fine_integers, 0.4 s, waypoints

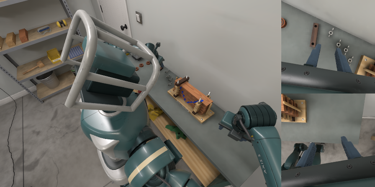R 375 -278 218, 25 7 -97, 26 -97 0, 64. L 494 330 129, 48 11 -87, 21 -98 0, 37. Base. Camera 6 -294 750, 27 59 -76, 84 -53 -11
37547,-27837,21801,-30559,-4064,-4050,6403,49443,33017,12892,-29628,-3198,-7860,3678,0,0,0

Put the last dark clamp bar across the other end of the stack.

37572,-27828,21781,-30565,-4065,-4047,6403,50276,38774,5914,-29394,-3938,-7943,3677,-2,2,0
